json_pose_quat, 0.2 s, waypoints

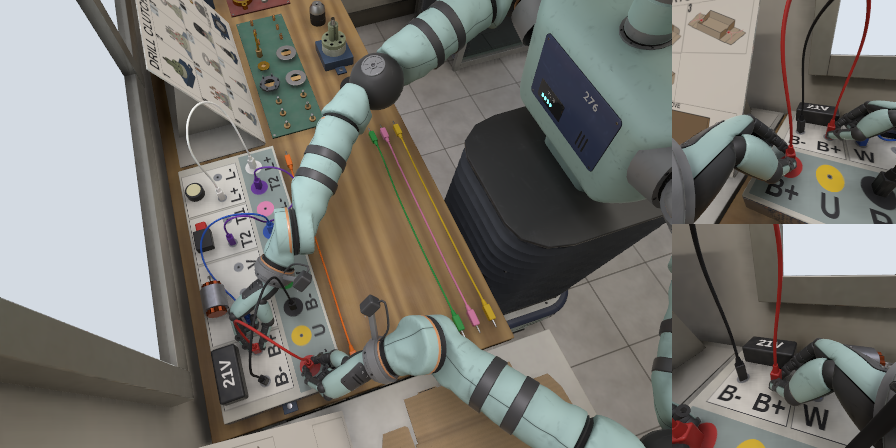R 691 156 44, 7 71 -70, 100 -9 1, 0, tips 16 35 103, 13 52 106, 5 37 53. L 614 214 51, 44 -55 -71, -78 -63 0, 0, tips 12 -34 102, 14 -51 105, 5 -38 53. Base. Camera 589 328 746, -11 -44 -89, -95 30 -3
{"right": {"position": [0.691, 0.156, 0.044], "rotation": [0.259, -0.679, -0.624, -0.286], "gripper": 0.000, "thumb": [0.016, 0.035, 0.103], "index": [0.013, 0.052, 0.106], "middle": [0.005, 0.037, 0.053]}, "left": {"position": [0.614, 0.214, 0.051], "rotation": [0.163, 0.834, -0.400, 0.342], "gripper": 0.000, "thumb": [0.012, -0.034, 0.102], "index": [0.014, -0.051, 0.105], "middle": [0.005, -0.038, 0.053]}, "base": [0.000, 0.000, 0.000]}

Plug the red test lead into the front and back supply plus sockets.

{"right": {"position": [0.691, 0.157, 0.036], "rotation": [0.259, -0.682, -0.624, -0.280], "thumb": [0.020, 0.072, 0.074], "index": [0.024, 0.007, 0.071], "middle": [0.005, 0.038, 0.054]}, "left": {"position": [0.614, 0.214, 0.048], "rotation": [0.166, 0.835, -0.400, 0.341], "thumb": [0.018, -0.063, 0.085], "index": [0.021, -0.016, 0.083], "middle": [0.005, -0.038, 0.054]}, "base": [0.000, 0.000, 0.001]}
